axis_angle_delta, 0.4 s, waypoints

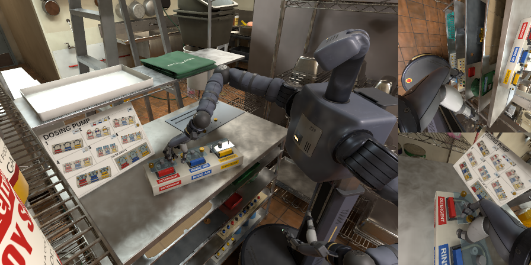R 573 -187 101, 4 13 -99, 95 -30 0, 39, tips 15 25 125, 23 69 125, 4 89 125, -12 58 120, -21 39 60. L 193 176 52, -13 -99 -5, -51 3 86, 96, tips 15 12 123, 21 -106 124, 4 -106 125, -13 -107 122, -28 -104 102. Base. Camera 608 601 771, -14 -82 -56, -98 18 -1

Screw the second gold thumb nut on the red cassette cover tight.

right position: 0.0 0.0 0.0; rotation: 0.57 0.54 0.62 0.1; gripper: 2.3; thumb: 0.1 0.0 0.0; index: 0.0 0.0 0.0; middle: -0.1 -1.2 -0.1; ring: 0.1 1.6 0.2; little: 0.0 0.0 -0.1
left position: 0.1 0.0 0.0; rotation: 0.05 -0.65 -0.76 0.9
base: 0.0 0.0 0.0
